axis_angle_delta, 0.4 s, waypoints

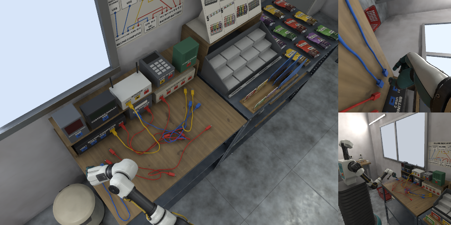R 630 -208 870, 66 -24 -71, 33 94 -1, 13, tips 15 27 124, 15 67 125, 7 44 74, -10 40 66, -22 39 59. Base. Camera 212 -91 1967, 25 -44 -86, -82 -57 5

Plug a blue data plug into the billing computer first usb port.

position: 0.1 -0.1 -2.8; gripper: 1.4; thumb: 0.0 -0.1 0.0; index: 0.0 0.1 0.0; middle: -0.1 0.0 0.0; ring: 0.0 0.0 0.0; little: 0.0 0.0 0.0
